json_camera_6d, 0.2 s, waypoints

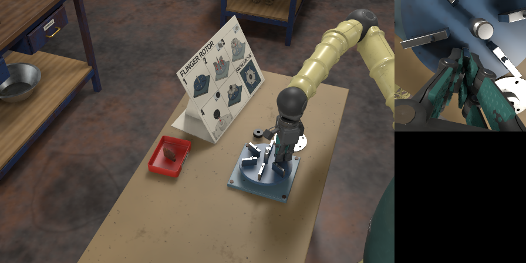R 282 76 1522, 2 71 71, -14 -70 70, 7. Base. Camera 2030, -2 -71 -70
{"arm": {"position": [0.282, 0.076, 1.522], "rotation": [-0.990, 0.114, -0.083, -0.139, -0.697, 0.704], "gripper": 0.007}, "base": [0.000, 0.000, 0.000]}

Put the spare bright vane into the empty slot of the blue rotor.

{"arm": {"position": [0.282, 0.080, 1.526], "rotation": [-0.990, 0.114, -0.084, -0.140, -0.696, 0.704], "gripper": 0.000}, "base": [0.000, 0.000, 0.000]}
